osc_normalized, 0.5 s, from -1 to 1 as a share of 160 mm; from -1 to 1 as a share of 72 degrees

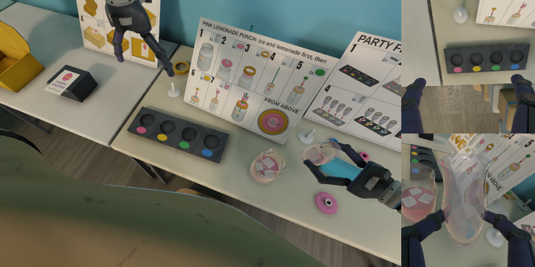R 370 -217 120, 47 80 -37, 88 -39 28, 49, tips 0 -38 145, 0 28 146. L 370 293 269, 0 0 -100, 0 -100 0, 126, tips 0 75 146, 0 -74 147. Base. Camera 81 23 582, 44 17 -88, 37 -93 0

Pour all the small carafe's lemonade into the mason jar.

[-0.142, 0.008, -0.308, 0.075, 0.176, 0.102, 0.45, 0.000, 0.000, 0.000, 0.000, 0.000, 0.000, 0.002, 0.000, -0.001, 0.000, 0.000, 0.000, -1.00, 0.000, 0.000, 0.000, 0.000, 0.000, 0.000, 0.000, 0.000, 0.000]
